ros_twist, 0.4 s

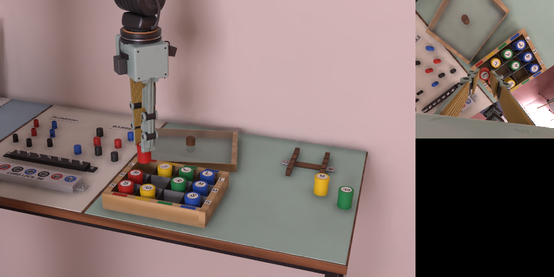R 372 481 116, 0 0 -100, 58 -82 0, 33. Base. Camera 677 -787 740, -11 89 -43, 99 13 2

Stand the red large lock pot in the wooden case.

twist: {linear: {x: -0.001, y: 0.000, z: -0.053}, angular: {x: 0.01, y: 0.01, z: 0.00}}
gripper: {position: 0.031}
cmd_vel: {linear: {x: 0.000, y: 0.000}, angular: {z: 0.000}}
